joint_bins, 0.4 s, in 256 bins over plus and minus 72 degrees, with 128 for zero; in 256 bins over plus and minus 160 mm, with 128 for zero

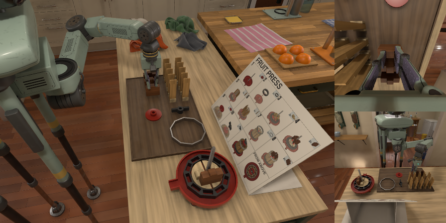R joints -75 101 72 127 71 98 50, 578 59 76, 0 0 -100, -97 26 0, 22. Torso joints 618. Base. Camera 301 -699 702, 30 64 -71, 91 -42 0

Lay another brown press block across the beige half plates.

135 133 124 127 122 128 120 1 128 128 128 128
